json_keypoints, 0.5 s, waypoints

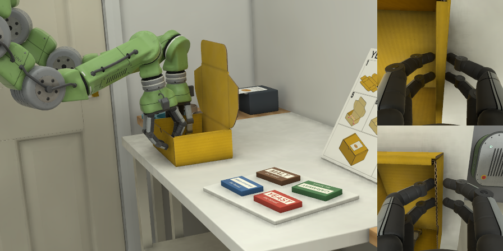R 452 -66 51, 16 0 -99, -99 0 -16, 10, tips 19 -14 144, 18 12 143, -18 12 143, -18 -14 144. L 542 106 29, 0 0 -100, 3 100 0, 16, tips 19 16 145, 18 -16 145, -18 -15 145, -18 15 145. Base. Camera 10 -1593 467, 30 92 -23, 94 -33 -7
{"right": {"points": [433.2, -66.0, 169.9, 466.8, -66.3, 53.7, 437.1, -66.2, 49.0], "thumb": [18.7, -13.8, 144.2], "index": [18.4, 12.3, 143.3], "middle": [-18.4, 11.7, 143.2], "ring": [-18.4, -13.6, 144.1]}, "left": {"points": [541.5, 105.9, 149.1, 542.5, 124.5, 29.2, 541.5, 88.3, 29.0], "thumb": [18.7, 16.0, 144.7], "index": [18.4, -16.2, 144.9], "middle": [-18.4, -15.5, 144.7], "ring": [-18.4, 15.2, 144.9]}, "base": [0.0, 0.0, 0.000]}

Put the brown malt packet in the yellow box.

{"right": {"points": [445.4, -89.3, 232.2, 498.4, -101.2, 117.7, 420.8, -78.6, 108.4], "thumb": [18.7, -40.8, 147.1], "index": [18.4, 40.8, 146.9], "middle": [-18.4, 40.8, 146.9], "ring": [-18.4, -40.1, 146.9]}, "left": {"points": [537.1, 109.6, 240.2, 543.1, 140.8, 120.7, 536.8, 81.8, 119.7], "thumb": [18.7, 27.8, 146.2], "index": [18.4, -27.3, 146.3], "middle": [-18.4, -28.0, 146.2], "ring": [-18.4, 27.1, 146.2]}}
